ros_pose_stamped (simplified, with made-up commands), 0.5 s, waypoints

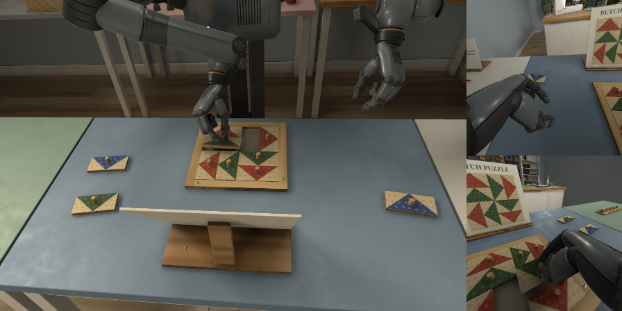R 430 -50 45, 47 30 -83, 58 -82 4, 1, tips 16 33 123, 24 56 124, 6 44 68, -13 41 61. L 432 308 132, 5 -45 -89, -94 -33 11, 15, tips 17 -25 124, 25 -68 125, 6 -43 75, -13 -40 66. Camera 1103 20 620, -72 -4 -69, 1 100 -7
right_pose: {position: {x: 0.4299, y: -0.0505, z: 0.0449}, orientation: {x: -0.910, y: -0.294, z: -0.284, w: 0.072}}
right_gripper: {position: 0.0007}
right_thumb: {thumb_x: 0.0162, thumb_y: 0.0327, thumb_z: 0.1231}
right_index: {index_x: 0.0243, index_y: 0.0562, index_z: 0.1243}
right_middle: {middle_x: 0.0056, middle_y: 0.0438, middle_z: 0.0677}
right_ring: {ring_x: -0.0133, ring_y: 0.0413, ring_z: 0.0609}
left_pose: {position: {x: 0.4320, y: 0.3079, z: 0.1322}, orientation: {x: 0.801, y: -0.551, z: 0.154, w: 0.177}}
left_gripper: {position: 0.0146}
left_thumb: {thumb_x: 0.0168, thumb_y: -0.0246, thumb_z: 0.1241}
left_index: {index_x: 0.0254, index_y: -0.0680, index_z: 0.1250}
left_middle: {middle_x: 0.0056, middle_y: -0.0434, middle_z: 0.0747}
left_ring: {ring_x: -0.0131, ring_y: -0.0403, ring_z: 0.0662}

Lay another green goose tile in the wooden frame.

right_pose: {position: {x: 0.4261, y: -0.0533, z: 0.0334}, orientation: {x: -0.908, y: -0.316, z: -0.255, w: 0.101}}
right_gripper: {position: 0.0000}
right_thumb: {thumb_x: 0.0171, thumb_y: 0.0364, thumb_z: 0.1222}
right_index: {index_x: 0.0244, index_y: 0.0526, index_z: 0.1238}
right_middle: {middle_x: 0.0056, middle_y: 0.0438, middle_z: 0.0676}
right_ring: {ring_x: -0.0132, ring_y: 0.0414, ring_z: 0.0609}
left_pose: {position: {x: 0.4320, y: 0.3083, z: 0.1321}, orientation: {x: 0.801, y: -0.551, z: 0.154, w: 0.177}}
left_thumb: {thumb_x: 0.0168, thumb_y: -0.0244, thumb_z: 0.1241}
left_index: {index_x: 0.0256, index_y: -0.0685, index_z: 0.1250}
left_middle: {middle_x: 0.0056, middle_y: -0.0435, middle_z: 0.0742}
left_ring: {ring_x: -0.0132, ring_y: -0.0403, ring_z: 0.0663}
